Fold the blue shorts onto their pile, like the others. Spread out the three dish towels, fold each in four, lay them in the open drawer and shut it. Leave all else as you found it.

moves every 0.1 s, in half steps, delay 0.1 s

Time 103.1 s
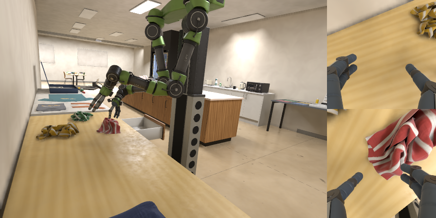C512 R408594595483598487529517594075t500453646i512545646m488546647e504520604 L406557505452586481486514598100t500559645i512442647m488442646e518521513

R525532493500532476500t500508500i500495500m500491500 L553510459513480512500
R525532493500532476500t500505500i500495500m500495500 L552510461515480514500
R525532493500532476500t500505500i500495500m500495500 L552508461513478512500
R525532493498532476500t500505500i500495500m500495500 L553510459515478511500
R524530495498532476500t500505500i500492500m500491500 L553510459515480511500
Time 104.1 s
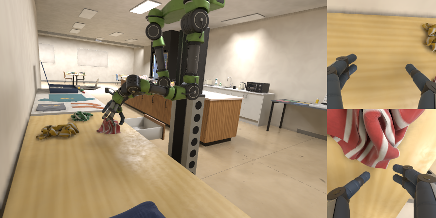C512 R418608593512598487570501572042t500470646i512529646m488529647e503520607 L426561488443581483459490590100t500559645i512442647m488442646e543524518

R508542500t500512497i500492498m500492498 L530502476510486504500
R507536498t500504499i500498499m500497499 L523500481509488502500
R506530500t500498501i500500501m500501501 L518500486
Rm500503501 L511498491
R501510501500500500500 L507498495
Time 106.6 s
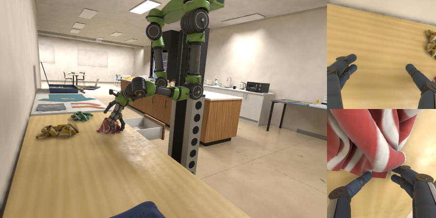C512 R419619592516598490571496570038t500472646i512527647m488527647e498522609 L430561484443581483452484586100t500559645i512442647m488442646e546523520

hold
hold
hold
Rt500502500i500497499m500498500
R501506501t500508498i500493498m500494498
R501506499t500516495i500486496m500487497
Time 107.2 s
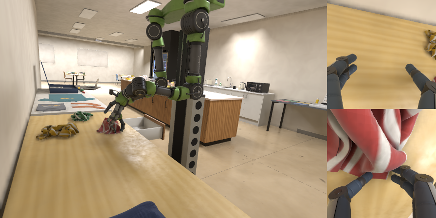C512 R419620592515598491572496570035t500473645i512526646m488526646e498522609 L430561484443581483452484586100t500559645i512442647m488442646e546523520

R501506499t500524491i500481494m500481494
R500502497t500521491i500482494m500482494
R499500499t500513495i500488496m500488496
R497498497t500502501i500495500m500496500
Rt500499503i500498501m500498501
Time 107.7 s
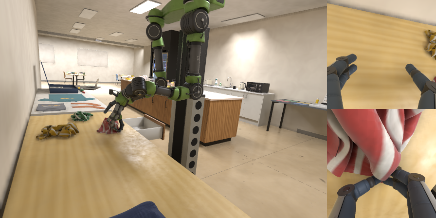C512 R418621591516598491571495570000t500496638i512508642m488508642e497522609 L430561484443581483452484586100t500559645i512442647m488442646e546523520

R499500499t500496504i500501502m500501502
R499500499t500487507i500508504m500508504
R499500499t500485507i500510505m500509504
R500502497t500492504i500508504m500505503
R500504497t500500501i500502501m500498500
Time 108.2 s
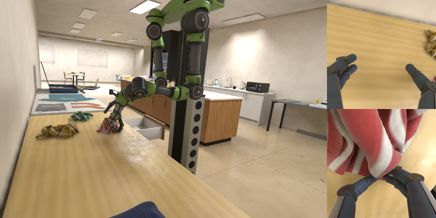C512 R418620591515598491571495570010t500486645i512512646m488515646e497522609 L430561484443581483452484586100t500559645i512442647m488442646e546523520

R500506497t500507498i500496499m500493498
R500506497t500515493i500488496m500486495
R500506497t500522487i500481492m500481491
R497504497t500520488i500482492m500483492
hold
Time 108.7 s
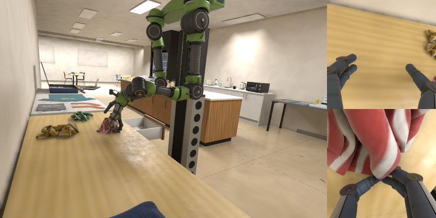C512 R417620590516598491572495570000t500495641i512508644m488507644e496522609 L430561484443581483452484586100t500559645i512442647m488442646e546523520

hold
Rt500517490
R501502499
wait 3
R503486494502496504500 L504500496503500503500t500499500i500501500m500501500
R502468489503490508500 L508502491507498504500t500497500i500503500m500503500
R503440479505482513500 L516504485514496505500t500494501m500505501
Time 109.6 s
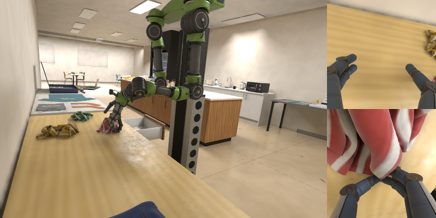C512 R417620590515598491571495570000t500495641i512508644m488507644e496522610 L430561484443581483452484586100t500559645i512442647m488442646e546523520

R503418473506476517500t500513494i500488495m500488495 L522504479519496506500t500497500m500504500
R506404467508472521500t500507497i500493497m500493497 L526504475523496507500t500495500i500503500m500505500
R504398466509470522500t500504499i500495499m500495499 L527504473524494509500t500490500i500508500m500509500
R501400460509472522500t500506498i500494498m500494498 L524504476522496509500t500499500i500501500m500502500
R495402455508474521500t500509496i500491497m500491496 L520506478519498509500i500501500m500498500
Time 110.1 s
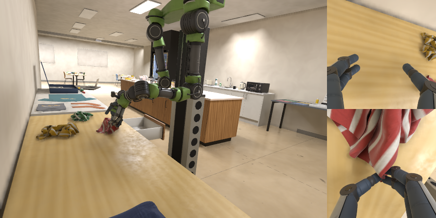C512 R417604584503600499559499581000t500494642i512508645m488507645e506519615 L434562480440579493450469581082t500549646i512449647m488451646e545523522

R489406450507476520500t500512494i500488495m500489495 L518506481517500508500
R485408445505478518500t500507497i500493497m500493497 L516506482516500506500t500501500i500501500m500499500
R482410443505478518500t500506498i500494498m500494498 L518506484516500506500
R482410443507480520500 L516506485513500507500
R482410443507480520500 L518506484514500508500t500496500i500503500m500504500
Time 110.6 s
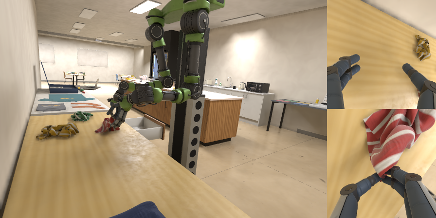C512 R414587575491600503546501589000t500494642i512508645m488507645e507519620 L437563477436577501452459577086t500552646i512448647m488449646e544523521

R482410443507480520500t500507497i500493497m500493497 L516506485514502508500t500499500i500502500m500501500
R482410443507480520500 L516506485516502506500t500496500i500503500m500504500
R483410444507480520500i500492497 L516506485514502508500t500500499i500501500m500501500
R483410444507480520500 L516506485514500505500t500501500m500499500
R482410443507480520500 L516506485513500507500t500501500m500499500
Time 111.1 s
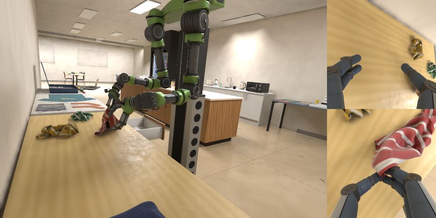C512 R410570564477597506533502594000t500495643i512508645m488507646e501520623 L440565474433573510455449573080t500549646i512451647m488452646e542524520

R485410443505480518500 L516506485516500506500
R485410443505480518500 L516506485514502508500t500499500m500501500
R483410444507480520500 L518506484514502508500t500496500i500503500m500504500
R482410443507480520500 L516504485514502508500t500499500i500500499m500501500
R478410444504480520500 L512504490514502508500i500501500
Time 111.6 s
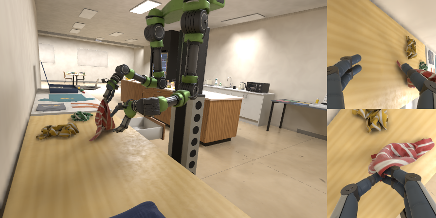C512 R405550551463593506519501598000t500495643i512508646m488507646e490522620 L443566470429568518458439567079t500548645i512452647m488453646e539524517

R476412446501482517500 L508504494514502508500
R472412447499482516500 L506506497514502508500
R472412447501482514500 L503506500514502508500
R471412446501482514500 L503506500516500506500
R471412446499482516500 L501506501516502506500
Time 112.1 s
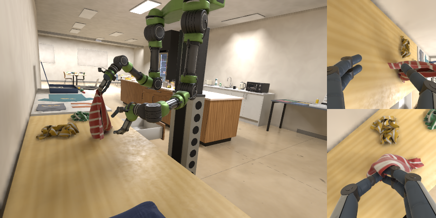C512 R400535541453588503507501600000t500495643i512508646m488507646e482524613 L444567469426563525462431561079t500549645i512452647m488453646e537524515

R469412448499482516500 L503504500516502509500
R469412448499482516500 L501506501516502509500
R469412448499482516500 L501506501516502509500
R471414449499484516500 L501506501514500508500
R475426456499486513500 L503504500513500507500
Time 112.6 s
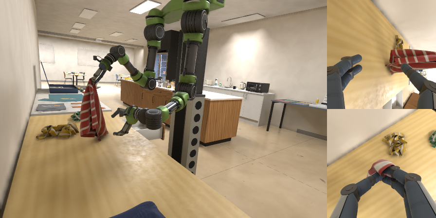C512 R393516529443582496494501600000t500495643i512508646m488507646e469523598 L444568469423555533467422553079t500549645i512452647m488452646e535524511

R480440465500488511500 L501502501509500505500
R489462479t500510496i500490496m500490496 L501502501506502503500
R495478490t500512494i500488495m500488495
Rt500507497i500492497m500493497
Rt500508497m500492497 L503498503
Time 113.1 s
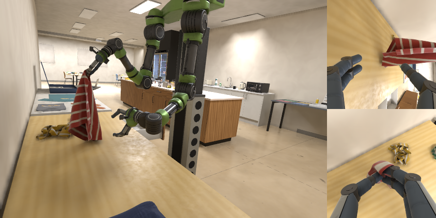C512 R390507523439579492487500599000t500495643i512507646m488507646e464521592 L444569469422551536469418549079t500549645i512452647m488452646e534523509

hold
hold
Ri500491496
hold
hold
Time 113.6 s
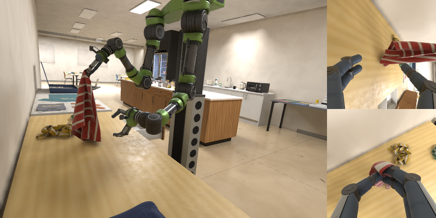C512 R390506523439579492487500599000t500495643i512508646m488507646e464521592 L444569469422551536469418549079t500549645i512452647m488452646e534523509

hold
hold
hold
hold
hold
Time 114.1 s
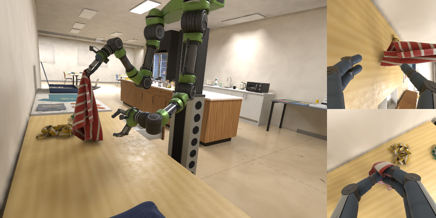C512 R390506523439579492487500599000t500495643i512508646m488507646e464521592 L444569469422551536469418549079t500549645i512452647m488452646e534523509

hold
hold
hold
hold
hold
